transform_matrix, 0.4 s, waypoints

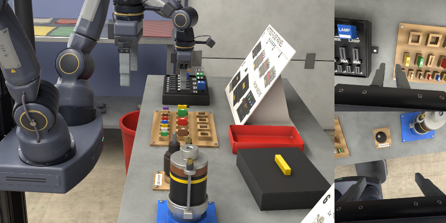R 325 -329 291, 0 0 -100, 0 -100 0, 110. L 431 196 101, 0 1 -100, 5 -100 -1, 22. Base. Camera 477 -1353 596, -6 93 -36, 100 7 2
right matrix: 1.000 0.000 -0.002 0.325 0.000 -1.000 -0.001 -0.329 -0.002 0.001 -1.000 0.291; gripper: 0.110
left matrix: 0.999 0.052 0.001 0.431 0.052 -0.999 0.006 0.196 0.001 -0.006 -1.000 0.101; gripper: 0.022
base: 0.000 0.000 0.000

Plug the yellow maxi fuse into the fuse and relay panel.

left matrix: 0.999 0.051 0.000 0.431 0.051 -0.999 0.001 0.144 0.000 -0.001 -1.000 0.062
